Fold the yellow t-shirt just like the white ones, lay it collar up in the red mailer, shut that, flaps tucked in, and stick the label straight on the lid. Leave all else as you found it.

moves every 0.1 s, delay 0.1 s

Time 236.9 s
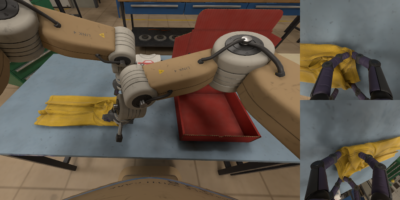C552 R458614306459587527409459496044t500469646i500530647e536536297 L463612338484597517599517500001t500510645i500492645e436518299 E500552

R501503499
hold
hold
R499500499500500501500t500500501i500498500
R498500499t500502500i500494499
R498500498t500507499i500486497
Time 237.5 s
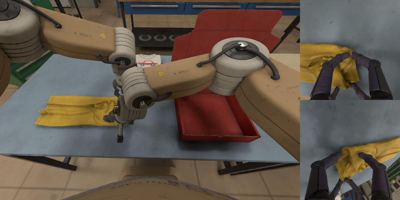C552 R458615307459587528409458496041t500472646i500529647e536538297 L463613338484597517599517500001t500510645i500492645e436518299 E500552

R498500498t500510497i500484495e500507500
R498500499t500514496i500480493e502510501
Rt500500501i500500501e501509500
R499499499t500503500i500496500
R498499499t500508498i500489497e501508500
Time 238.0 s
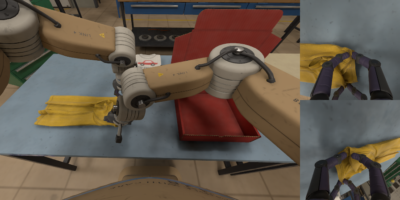C552 R457616306459587527409458496013t500482644i500512643e536541296 L463613338484597517599517500001t500510645i500492645e436518299 E500552

R499500499t500513496i500483494e501509500
R500500499t500511496i500485494e501507500
R499499499t500507498i500491497e498503499
R499500499t500505499i500494498e498502499
R499500499i500494498e499505499
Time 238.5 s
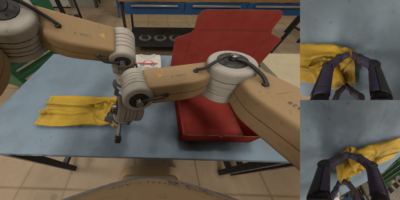C552 R455616306459587527409458496000t500490642i500503641e536543296 L463612338484597517599517499001t500510645i500492645e435518299 E500552

R499499499t500508498i500491497e500507499
Rt500510497i500488495
Rt500510496i500487494
Rt500511495i500485493
Rt500512495
hold
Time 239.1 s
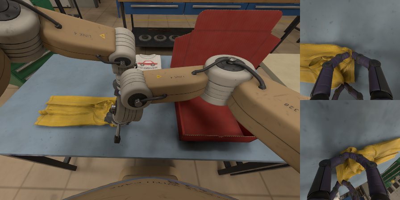C552 R455616307459587527409458496000t500491645i500504643e536546296 L463613338484597517599517499001t500510645i500492645e436518299 E500552

Ri500485492
Rt500513494i500484492
hold
R501497499
R502495499i500483491
R502494499
R503493499
R503493499
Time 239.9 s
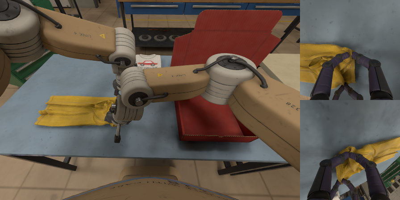C552 R456614307459587527409458496000t500491645i500503644e536544296 L463613338484597517599517500001t500510645i500492645e436518299 E500552

R503493499
R502493499
R502494499
hold
hold
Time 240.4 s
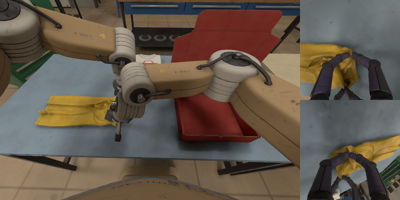C552 R457612307459587527409458496000t500491645i500503644e537543297 L463613338484597517599517500001t500510645i500492645e436518299 E500552

hold
R503499499500500499500 L503498499500500499500
R506499499500500498500 L506499499500500498500
R509499499500500497500 L509499499500500497500
R510498499499500497500 L510499498500500496500
R510498499499500497500 L510499498500501496500
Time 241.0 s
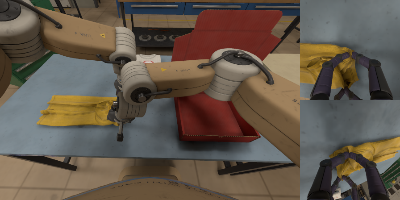C552 R460612307462589527408462496000t500491645i500503644e538542297 L467613338488598517599512499001t500510645i500492645e435519299 E500552

R511499498499500497500 L510500499500501496500
R512499498499501496500 L511500499500500496500
R513499499499501496500e504492502 L513499499500500495500
R513499499499500496500e504488502 L513499498500501495500
R514499499499500496500e505489502 L513500498500501495500
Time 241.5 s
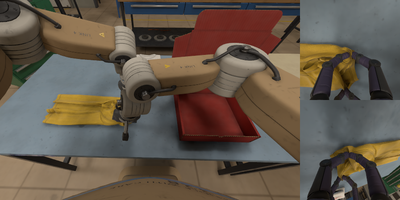C552 R466612306468591525405468498000t500491645i500503644e539538298 L473613338496598517600504498001t500510645i500492645e435520299 E500552

R514499499499501496500e503491501 L513500498500500495500
R514499499499500495500e503491501 L514500499501500494500
R514499499499500495500e504491501 L514500499501500494500i500507497
R514499499499501495500e504491501 L514499499500501495500
R514499498499501496500e503491501 L514499499500501495500
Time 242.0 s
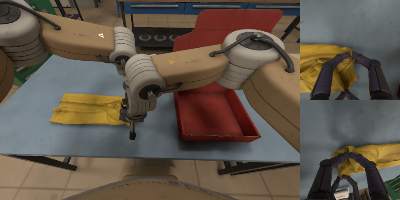C552 R475613306476594524403476499000t500491645i500503644e541534298 L481614338507598517600494497001t500510645i500492645e434521300 E500552

R514499498499500496500e503491500 L513501498500500495500
R513499499499500495500e503489500 L513500498500500494500
R513499499499500496500e503492500 L512500499500501495500
R511499499499500496500e503491500 L511499499500501496500
R511499499499501496500t500514493e500493499 L511499498500500496500
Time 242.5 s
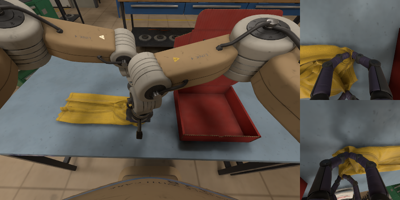C552 R482613306483596522401483500000t500490645i500503644e542528298 L488614337516597517599485497001t500511645i500492645e434524300 E500552

R510499499499501497500e501492499 L510500498500500496500
R510499499499500497500e504492500 L509500499500500496500
R509499499499500497500 L508499499501500497500
R507499499 L507499499501500497500
R505499499500500499500 L504499499500501498500
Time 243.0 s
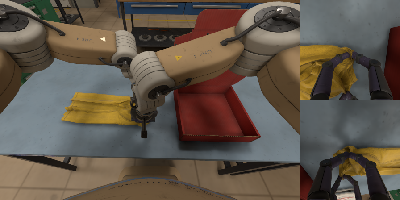C552 R486613306488597521401487501000t500491645i500503644e543525298 L492615337521596517598479497001t500511645i500492645e434525301 E500552

R502499499500500499500
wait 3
Rt500509496i500490495
Rt500501499i500502500
Rt500495501i500511503
Rt500493501i500512503
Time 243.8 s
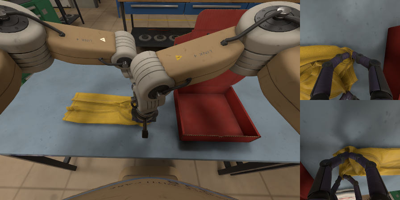C552 R486613306489597521401488501000t500491644i500504644e543525298 L493615337522596517598479496001t500511645i500492645e433525301 E500552

Rt500494502
hold
hold
Rt500497500i500503500
Ri500503500
hold
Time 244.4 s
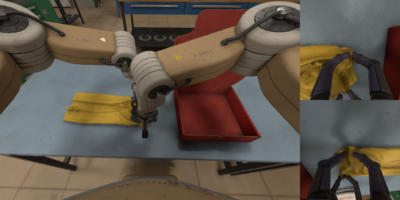C552 R486613306489597521401488501017t500483646i500516647e543525298 L493615337522596517598479496001t500511645i500492645e433525301 E500552

hold
R501498499t500498500i500503500
R501495499
R501493499t500496500i500504500
R501491498
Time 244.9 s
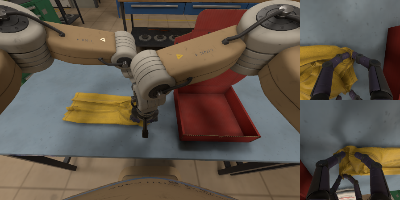C552 R487612306489597521401488501024t500479646i500520647e543524298 L493615337522596517598479496001t500511645i500492645e433525301 E500552

R502491498500500499500
R503492499500500498500
R503495499500500498500e497491497
R505497499499500497500e497488496
R506497500499500497500
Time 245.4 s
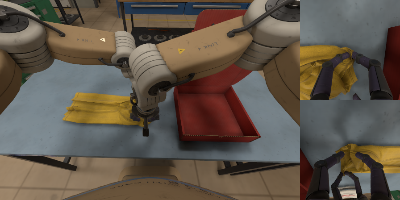C552 R489609306493598520400492501028t500477646i500522647e542519296 L493615337522596517598479496001t500511645i500492645e433525301 E500552

R507497501499501496500
R508498501499501496500
R509499502499500497500e501496499
R510498501499500497500e503493499
R510498501499500497500e501493498
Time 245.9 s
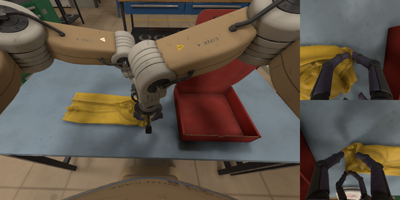C552 R493608307499598518400498502028t500477646i500522647e542517295 L493615337522596517598479496001t500511645i500492645e433525301 E500552

R507499501499500498500e499495498
R504499501
hold
hold
R498500499t500501500i500499500
R496502500501500502500
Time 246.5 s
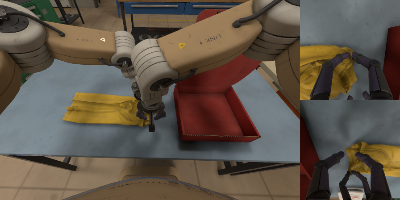C552 R494608308500599517400500502028t500477646i500522647e542515295 L493615337522596517598479496001t500511645i500492645e433525301 E500552

R494504500501500503500
R494505500501500503500
R495506500501500503500
R497507499501500503500
R499508499
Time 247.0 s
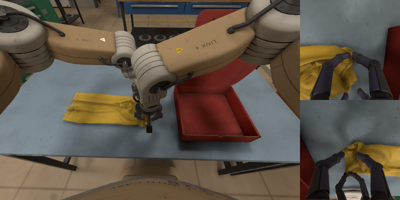C552 R491612308495598519400494502027t500478646i500521647e542519296 L493615337522596517598479496001t500511645i500492645e433525301 E500552

R500508499501500501500
R500508499
R500507499
R500506500
R501506499
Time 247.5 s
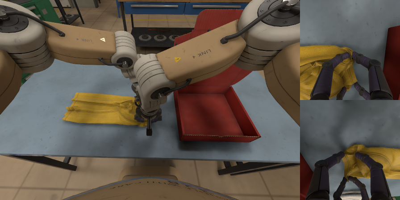C552 R491617309494598520400494502026t500478646i500521647e542522297 L493615337522596517598479496001t500511645i500492645e433525301 E500552

Ri500501500
hold
hold
Rt500503499i500496499
Rt500509497i500488496
Rt500515495i500480493
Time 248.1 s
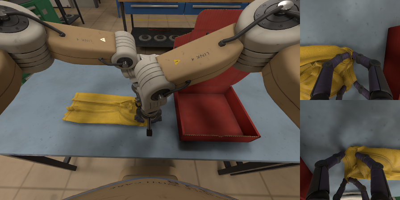C552 R491617309494598520400493502020t500482645i500518645e542522297 L493615337522596517598479496001t500511645i500492645e433525301 E500552

Rt500514495i500480493
Rt500507498i500490497
Rt500498502i500504503
Rt500497503i500506504
Rt500495502i500508504
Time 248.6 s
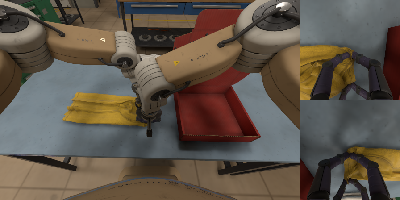C552 R491618308494598520400493502002t500490644i500508643e542523297 L493615337522596517598479496001t500511645i500492645e433525301 E500552

R500499499t500495502i500507503
Rt500494502i500506503
Rt500501502i500499502
hold
Ri500496500
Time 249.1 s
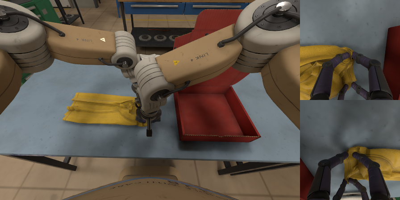C552 R491618309494598520400494502006t500489645i500512647e542523297 L493615337522596517598479496001t500511645i500492645e433525301 E500552

Rt500503501i500495500
Rt500504501i500495500
Ri500495500
Rt500504501i500494500
Rt500505500i500494499
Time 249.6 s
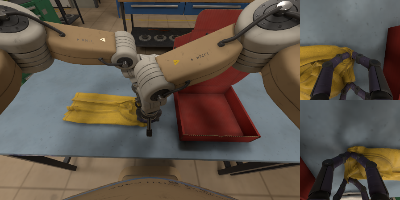C552 R491617309494598520400494502000t500495646i500507648e542522297 L493615337522596517598479496001t500511645i500492645e433525301 E500552

Rt500505500i500493499
Rt500504498i500492497
Rt500511494i500482491
Rt500517491i500473485
Rt500518490i500472484
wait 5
R501500499
R501498499
R500495499
R500492498
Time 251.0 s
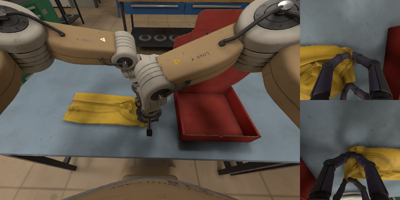C552 R491617309494598520400493502000t500496646i500506648e542522297 L493615337522596517598479496001t500511645i500492645e433525301 E500552

R500492498
R501493499
R501494500
hold
hold
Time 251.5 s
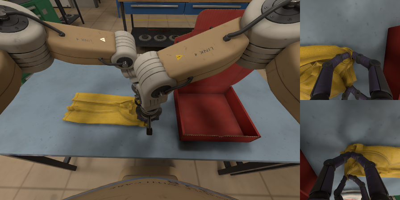C552 R491614309494598520400493502000t500496646i500506648e543520297 L493615337522596517598479496001t500511645i500492645e433525301 E500552

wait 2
Rt500502499i500494497
Rt500500499i500496498
Rt500499499i500498498
Ri500496498
Rt500503498i500494497
hold
R500497498499502501500t500501499i500497498
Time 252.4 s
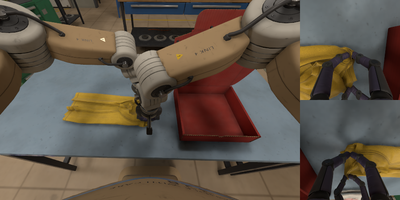C552 R491614309494598520400493502000t500494646i500507647e543520297 L493615337522596517598479496001t500511645i500492645e433525301 E500552

R500496498499504501500t500498500i500501499
R500494498499506500500t500486500i500513500
R499493497499507500500t500493500i500505500
R499493497498508501500t500485500i500515500
R499494497498508501500t500496500i500505500
